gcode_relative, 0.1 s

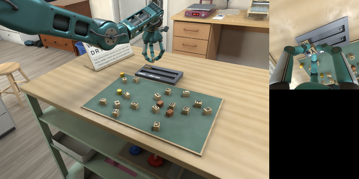R 701 -77 92, 6 -2 -100, -79 -61 -4, 22, tips 0 -21 152, 13 8 150, -19 11 152. Base. Camera -90 -481 494, 69 46 -55, 52 -85 -6

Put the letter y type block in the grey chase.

G91 G1 X2.3 Y-0.2 Z0.1 A0.1 B0.5 C-1.8 S7.3
